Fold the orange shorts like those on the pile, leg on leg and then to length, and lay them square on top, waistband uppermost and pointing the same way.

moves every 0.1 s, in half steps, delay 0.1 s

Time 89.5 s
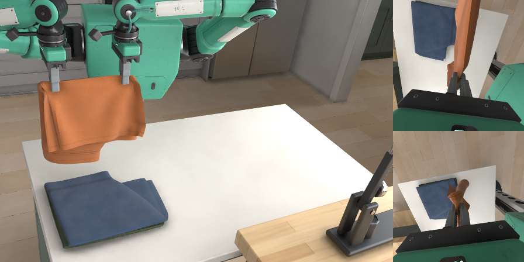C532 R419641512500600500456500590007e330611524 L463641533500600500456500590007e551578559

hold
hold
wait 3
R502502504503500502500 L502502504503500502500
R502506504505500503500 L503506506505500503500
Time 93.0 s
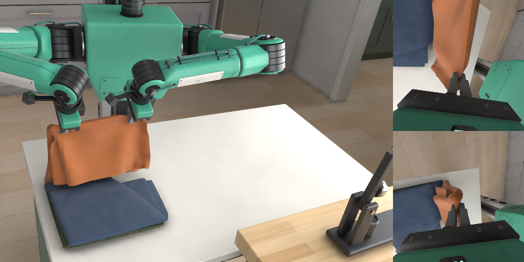C532 R425667504477587544460451577007e349615508 L469667526477587544461450577007e563611545

hold
hold
hold
hold
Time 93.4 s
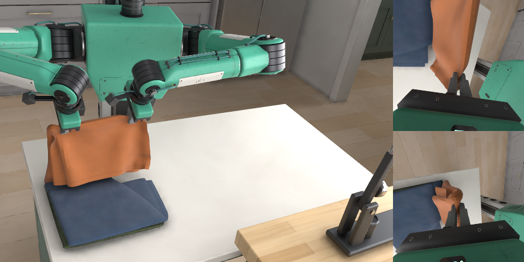C532 R425667504477587544460451577007e349615508 L469667526477587544461450577007e563611545

hold
hold
hold
hold
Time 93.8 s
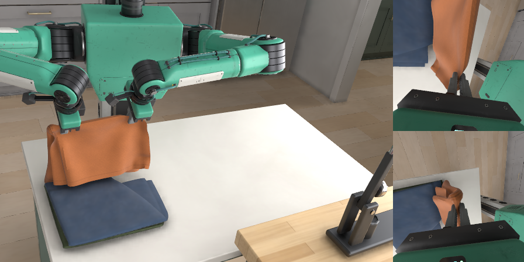C532 R425668504477587544460451577007e349615508 L469667526477587544461450577007e563611545

R498502508 L500502509
R495508513497500501500 L497508514498500499500
R494510515496500500500 L496512516495500497500
R495510513495500497500 L494512515495500497500
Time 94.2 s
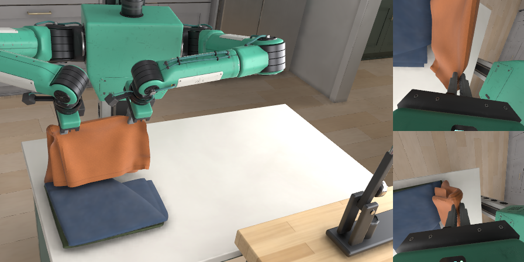C532 R424669506478588542460452578007e348616508 L468669528478588542460452578007e563611545

R496512511495500497500 L496510511495500497500
R498512508495500497500 L500512509495500497500
R501510507495500497500 L501510507495500497500e497492501
R502508504493500496500 L502508504493500496500
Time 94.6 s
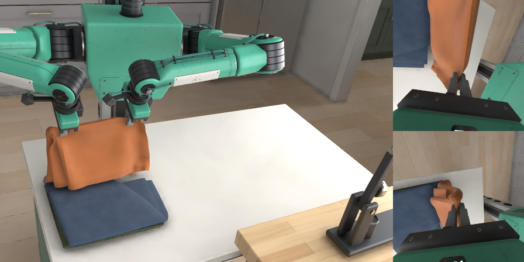C532 R424672507480590539459456580007e345617510 L467672529480590539459456580007e563610545

R504506493492500498500 L506506494491500495500
R509504484492500498500 L511506485491500495500
R515504474491500495500 L515504474493500496500
R519504467491500495500 L519504467492500498500
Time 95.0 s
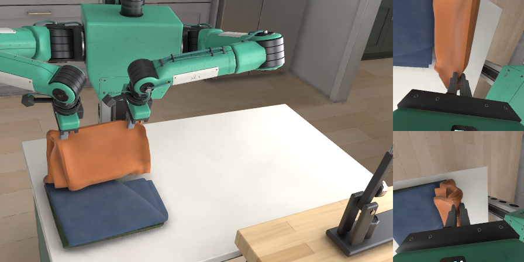C532 R425674504483593534458462582007e345618509 L469673526483593534457462582007e562609546

R518502464492500498500 L520504465492500498500
R519502467492500498500 L521504468493500496500e497496501
R518502469493500496500 L520504470493500496500
R517502470493500496500e517496491 L517504470493500496500
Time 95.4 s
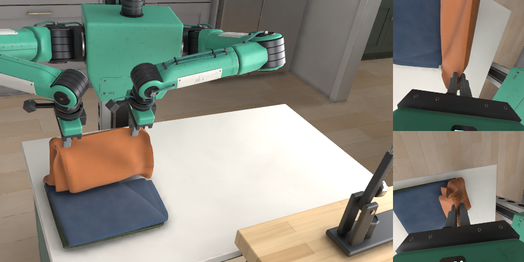C532 R429675496485595529457468584007e349618507 L473674518485595529457467584007e562608546

R517504470 L517504470495500497500
R517504470496500500500 L519504471497500498500
R515506474 L517506475497500498500
R514506476498500499500 L514508476
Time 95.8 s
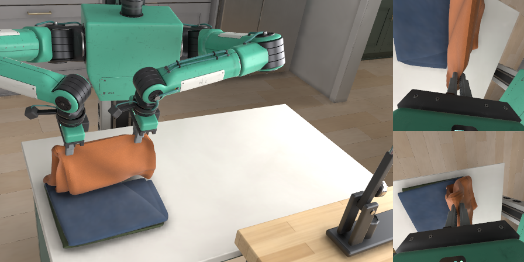C532 R433676489486595526457470585007e353618505 L476676512486596526456470585007e562609545

R513508477 L512510479
R512508479 L514510480
R511508481 L513510482
R509508484 L512508484e496508495
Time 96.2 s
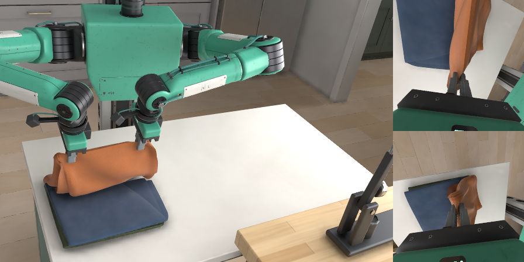C532 R435679484487596526457470585007e356619503 L479678507486596526456471585007e562612544

R508508486 L510508487e495502497
R506508490 L509508489
R506504494
R503500499
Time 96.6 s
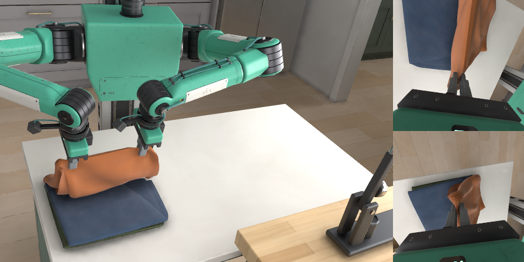C532 R437681481487596526457471585007e358620502 L480680504486596526456471585007e561612544

hold
hold
hold
hold
R505502496 L505504496
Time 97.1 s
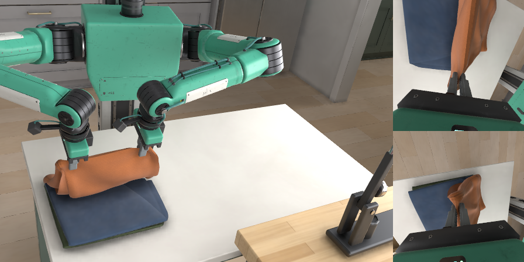C532 R437681481487596526456471585007e358620502 L480680504486596526456471585007e562612544

R508508491502500501500 L508510491502500501500
R508512486 L511514485503500502500
R509514484503500502500 L512516484503500502500
R510516483503500502500 L512518484503502502500
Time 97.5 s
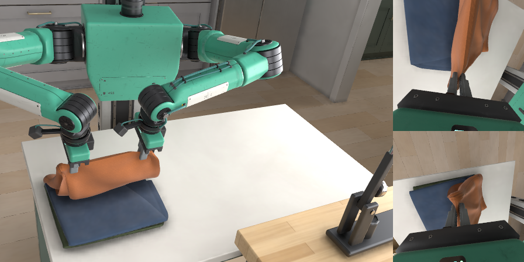C532 R438683479486595527457469585007e361622500 L481683501485595527456469584007e561616543

R511518481505500503500e530504487 L513518482503500502500
R512522479504500505500 L514522480505500503500
R515522478504500505500 L515524481508500502500
R515524478507500504500 L516526479508500502500
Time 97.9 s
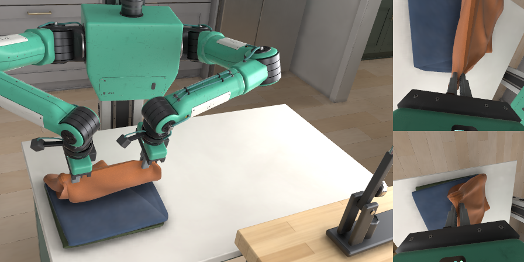C532 R440688474484594531458465583007e367623498 L484687497484594531458465583007e560621541

R514526476509500505500 L514526476509500505500
R512528475510500506500 L513528477510500506500
R514528476510500506500 L515528478510500506500e482532487
R513528477510500506500 L515528478510500506500
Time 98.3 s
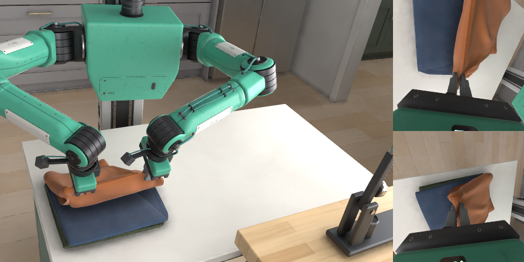C532 R443694468480590538459457581007e376628495 L486694491480590538459457580007e558628539

R512526479512498507500 L515528478510500506500
R512524479512500507500 L514528480511500504500
R511524481510500506500 L513526482511500504500
R510522483509500505500 L510522483510500506500
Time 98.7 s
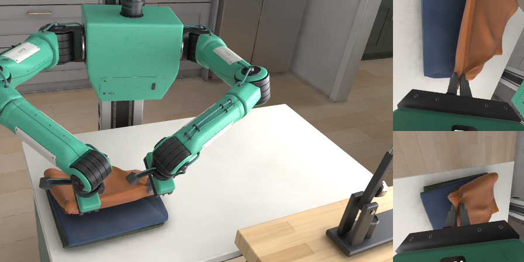C532 R446700463476585546461448576007e387633492 L489700486476586546461449576007e554636536

R509520484509500505500 L511520485510500506500
R509516484509500505500 L511516485509500505500
R508512486509500505500 L510514487507502504500
R507510488507500504500e549514498 L509510489507502504500
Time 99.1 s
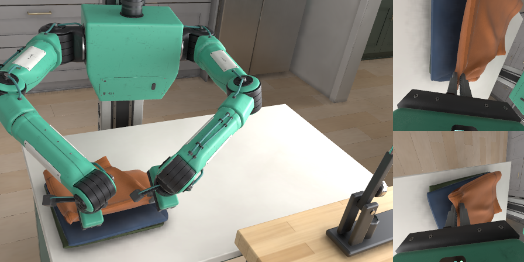C532 R448705460473581552463442572007e395638491 L491704482473581552463442572007e549642534

R506508490505500503500e547510499 L507508492508500502500
R505506491505498503500e546510501 L507506492
R504504493504498505500e542508503 L506506494503500502500
R504502493502500504500 L505504496503500502500
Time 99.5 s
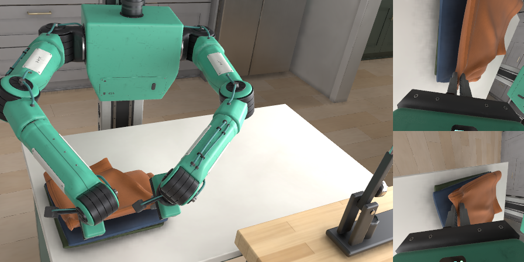C532 R449707457471578556464437569007e403639492 L493707479471578556465437569007e544645533

R505502496502500501500 L504502498503500502500
R501500498502500501500 L503500499
hold
hold
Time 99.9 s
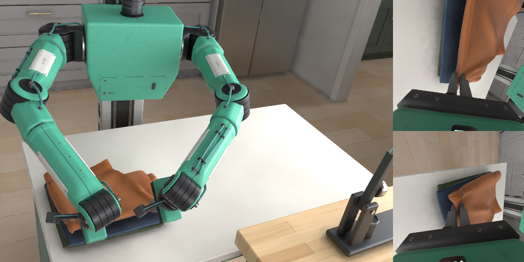C532 R450708456471577557465436568007e406640492 L493707478470577557465436568007e542646533

hold
hold
R502500501 L502502501
R504504498 L504504498
R502506497 L505506499
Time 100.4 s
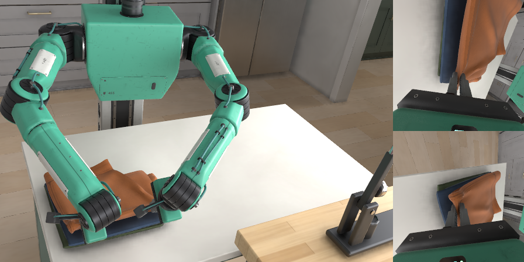C532 R450708455470577557465436568007e407640492 L493708478470577557465436568007e541647532

R502504497 L505504499
hold
hold
hold
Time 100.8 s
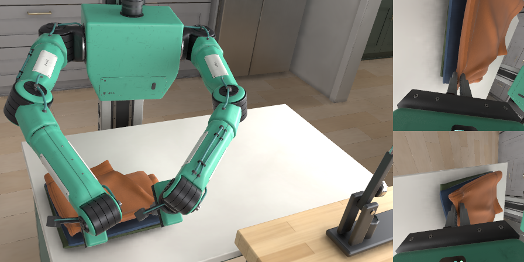C532 R450709454470577557465436568007e408641492 L494709477470577557465436568007e541647532

R501498503500500500519 L501498503500500500519
hold
hold
hold
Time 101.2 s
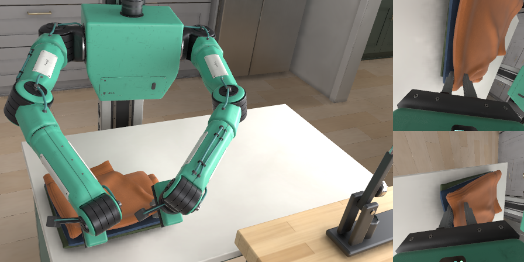C532 R450709454471577557465436568026e408641492 L494709477470577557465436568026e540647532

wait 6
R500496504
hold
hold
R500498504
hold
hold
R502496501498500499500 L502498501
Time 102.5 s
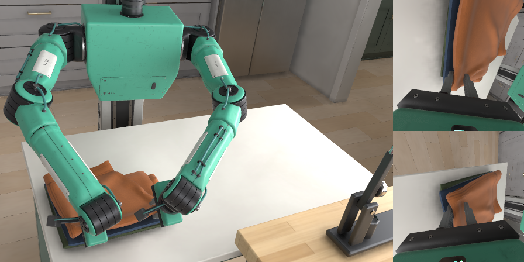C532 R450709454470577557465436568026e408641492 L494709477470577557465436568026e540647532

R504496498 L503496499498500499500
R503496495497500498500 L505496496497500498500
R505496496 L506496494497500498500
R504494493497500498500 L506496494495500497500
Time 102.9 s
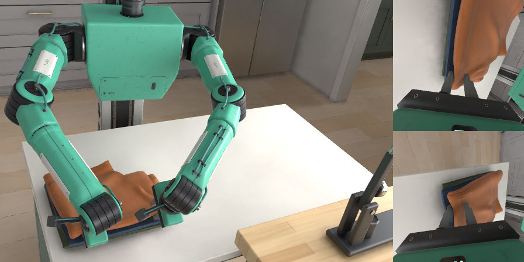C532 R451708453471578556464437569026e409641492 L494708475471578555464437569026e539647532

R506494494494500499500 L504494493495500497500
R505492491492500498500 L507492492495500497500
R505492491495500497500 L507492492495500497500
R506492490493500496500 L509492489493500496500
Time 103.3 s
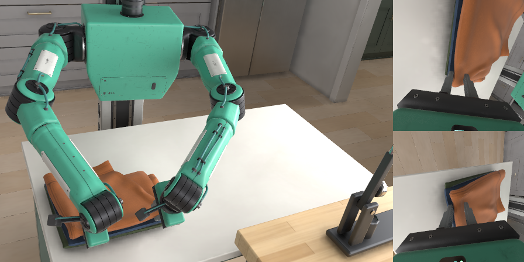C532 R452707450473581552463441572026e409640492 L496707472473581552463441572026e539646532

R509492489493500496500 L509492489492500498500
R508488486490500497500 L510490487490500497500
R508486486490500497500 L510486487490500494500
R507484488490500494500 L507484488490500494500
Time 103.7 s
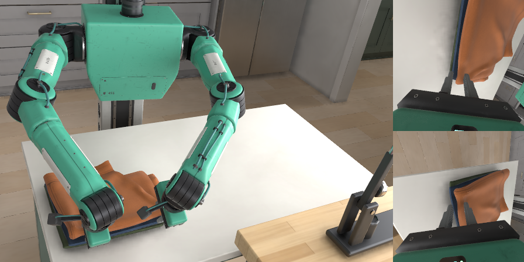C532 R454705447475585547461447576026e410638492 L497705469476585547461448576026e538643532

R506482490488500493500 L505482491490500494500e496476500
R504472493486500492500 L506474494485500494500e511468501
R505464496483500493500e479468500 L506462494483500493500e519466504
R504456498483500493500 L504456498484500491500e517464507
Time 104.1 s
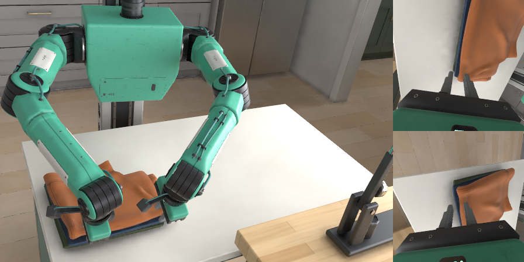C532 R455701445480590539459456580026e405633492 L498701467480590539459456580026e542636533

R503448499483500490500 L503450499483500490500
R497452505483500490500 L499452506482500492500
R494448510480500491500 L496446511482500492500
R490444526480500491500 L490444526480500491500
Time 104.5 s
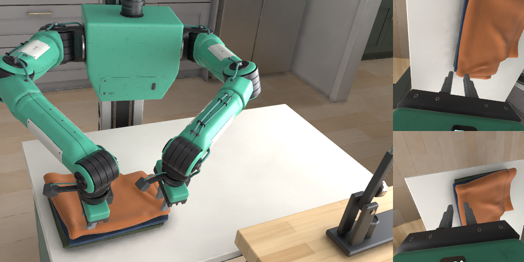C532 R455689446487596524456472585026e394623493 L498689468487596525456472585026e548626535

R484442539481500489500 L484444537480500491500e531440522
R480446546483500490500 L480446544483500490500
R479450545484500491500 L479448545484500491500
R480454544486500492500 L480454546485500494500
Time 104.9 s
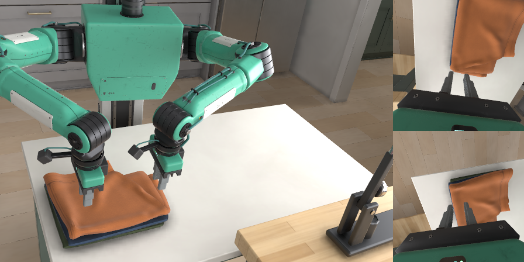C532 R451679453493599513455485588026e377614497 L494679476493599513455485588026e555612541

R481458545488500493500 L481458545487500495500
R480462546491500495500 L480462546490500494500e506460517
R478466547491500495500 L479466545491500495500e502460517
R478470547493502496500 L479470545493500496500
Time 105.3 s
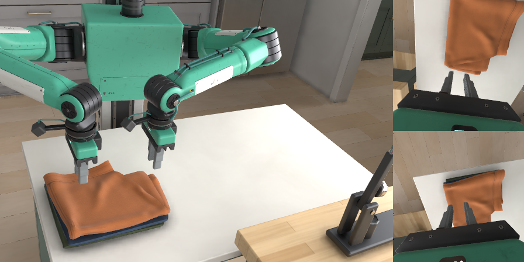C532 R446672463498600505454495589026e364609502 L489671485498600504454495589026e558603546

R479472545493500496500 L480472546495500497500
R483474541495500497500e469486519 L482474543495500497500
R486478536497500498500 L485480535495500497500
R492488523 L492488523
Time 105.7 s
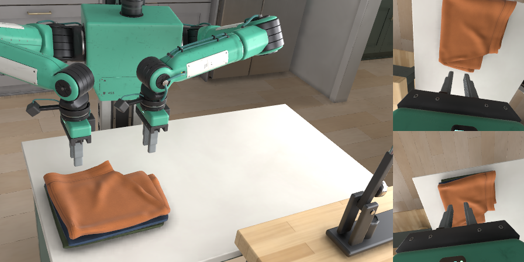C532 R442666471500600500454500589026e356607507 L485666494500600500454500589026e558597549

R497496510
hold
hold
hold
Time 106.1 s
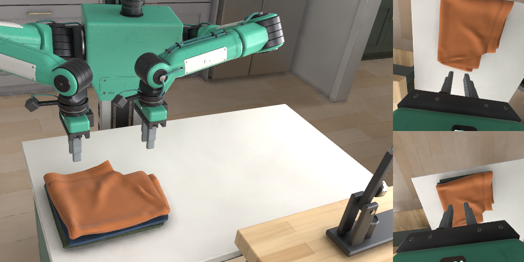C532 R442666472500600500454500589026e355607507 L485666494500600500454500589026e559596549

hold
L487508515
L472520525
L462530531e481504489
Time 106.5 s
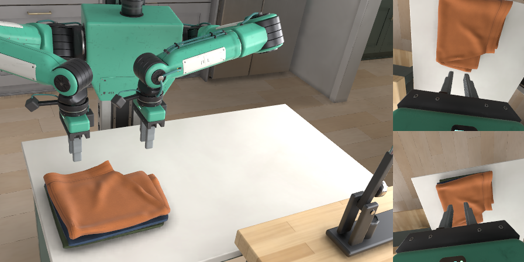C532 R441666472500600500454500589026e355607507 L482668497501600500454500589026e557597548

L458532534e477506487
L458536538e476508486
L455540539e472510484
L456542537e471512481
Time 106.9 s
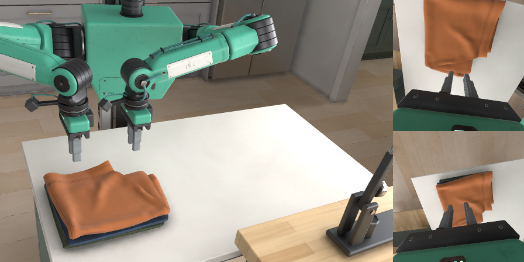C532 R441666472500600500454500589026e355607507 L473676504501600500454500589026e552597546

L455546539e470516480
L456548537e468518479
L457548535e465518480
L461548533e465520480
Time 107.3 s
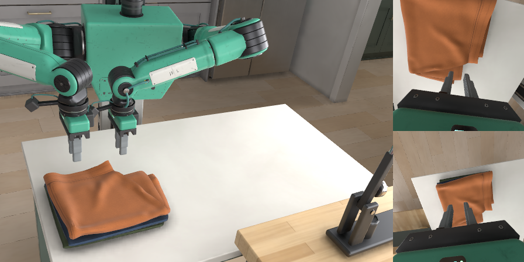C532 R441666472500600500454500589026e355607507 L462688512501600500454500589026e544600542

L463548532e467522481
L472546525e472522484
L480542519
L489538512
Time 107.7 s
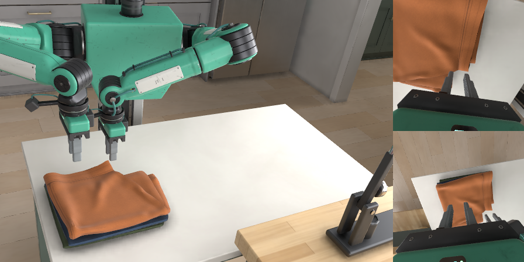C532 R441666472500600500454500589026e355607507 L456697516501600500454500589026e538604538

L493536508
L497534505
L499530502
L501524503
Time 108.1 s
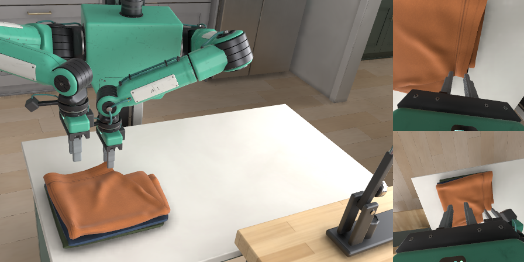C532 R441666472500600500454500589026e355607507 L455704517500600500454500589026e536609536

L500520504
L500518504e493508496
L501514503
L502506501
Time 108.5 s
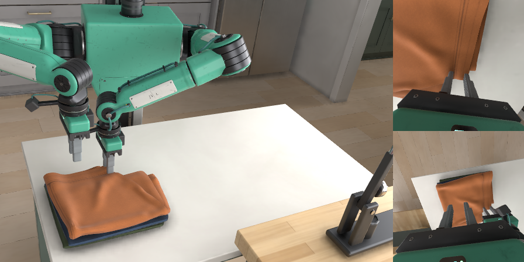C532 R441666472500600500454500589026e355607507 L455708517500600500454500589026e535610535

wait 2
L501498503
hold
L501500503
L501504503
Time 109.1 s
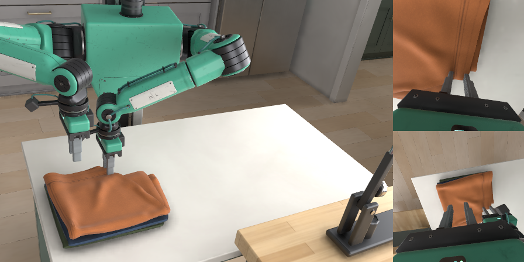C532 R441666472500600500454500589026e355607507 L455709517500600500454500589026e535611535

L501506503
L501506503
hold
L501500503
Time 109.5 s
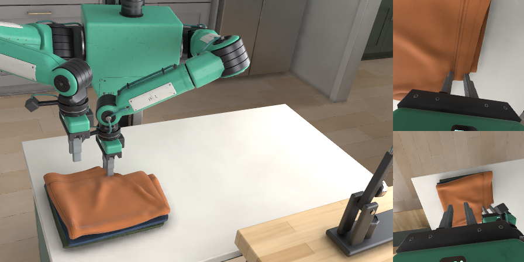C532 R441666472500600500454500589026e355607507 L455710517500600500454500589026e535611535

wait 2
L501500503
L501502503
L501504503
L502504501
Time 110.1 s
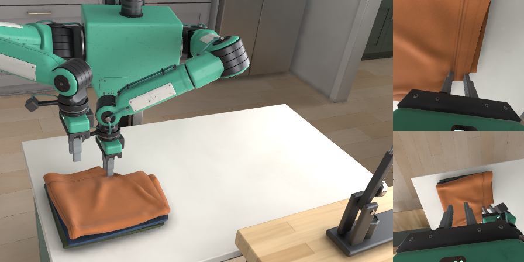C532 R441666472500600500454500589026e355607507 L455711517500600500454500589026e534612535

L502504501
L502504501
hold
hold
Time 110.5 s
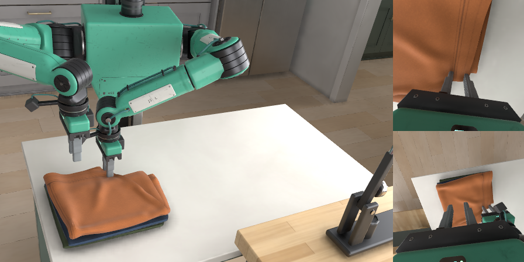C532 R441666472500600500454500589026e355607507 L455711517500600500454500589026e534612535

L501488503
L501476503
L501464503
L501460503
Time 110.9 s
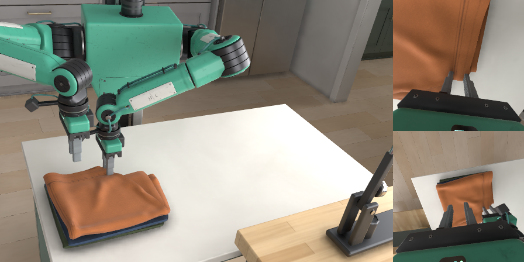C532 R441666472500600500454500589026e355607507 L455707517500600500454500589026e535610536

L501462503e505478507
L501468503
L501480503
hold
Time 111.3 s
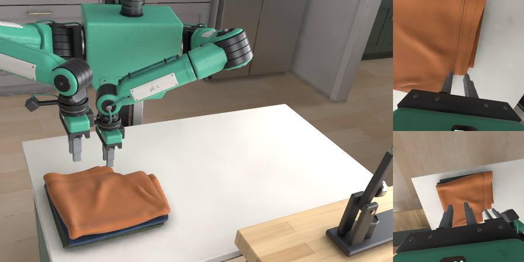C532 R441666472500600500454500589026e355607507 L455701517500600500454500589026e536606537

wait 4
L502498501
hold
hold
hold
R497496510499500502540 L504486505499500502540
R493494517499500502540 L508472507499500502540
